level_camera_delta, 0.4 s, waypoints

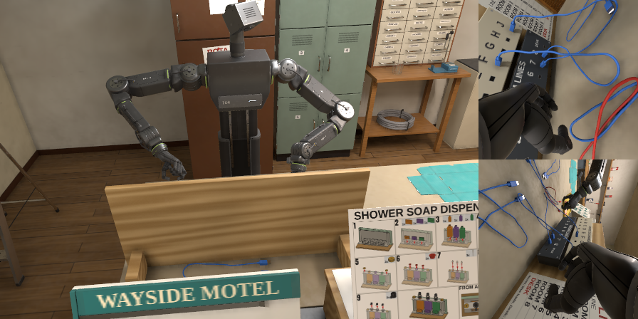R -283 808 1113, -1 68 -73, 100 0 -2, 16, tips 14 20 91, 14 59 92, 6 37 62, -8 34 55, -18 33 50. L 190 938 1139, 24 94 -25, 72 0 69, 16, tips 14 -19 91, 14 -60 91, 5 -37 63, -8 -34 55, -18 -33 50. Base. Camera 1019, -2 54 84, 100 4 0

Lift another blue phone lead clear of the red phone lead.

R500500500500500500499t500500500m500500500r500500500l501500499 L499509501500502500498t500498499i500502499m500500500r500500500l500500500 B500500500
